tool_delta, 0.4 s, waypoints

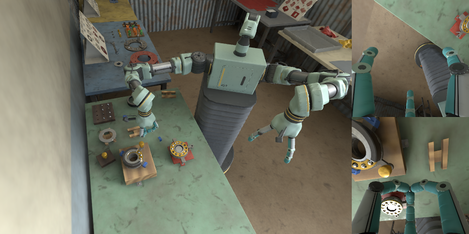R -93 807 588, 0 100 0, 32 0 95, 6, tips 0 -11 132, 9 5 132, -10 5 132. L 420 597 414, 0 100 0, -99 0 15, 142, tips 0 82 147, 71 -41 147, -71 -41 147. Base. Camera 928, 6 75 65, 100 -7 0

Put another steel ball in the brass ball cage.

R384485527500500465494t500505497i495497497m505496496 L500500500500500500500 B500500500
